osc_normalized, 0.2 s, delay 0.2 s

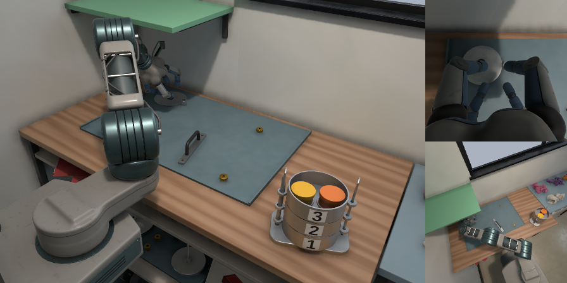R 726 303 90, 62 -7 -78, -58 -71 -40, 53, tips 0 -36 157, 35 0 157, 0 36 157, -36 0 157. Base. Camera -223 -524 667, 70 46 -55, 56 -83 2

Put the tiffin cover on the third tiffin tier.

[0.146, 0.093, -0.047, 0.033, 0.032, -0.020, 0.34, 0.000, 0.000, 0.000, 0.000, 0.000, 0.000, 0.000, 0.000, 0.000, 0.000, 0.000, 0.000, 0.000, 0.000, 0.000]
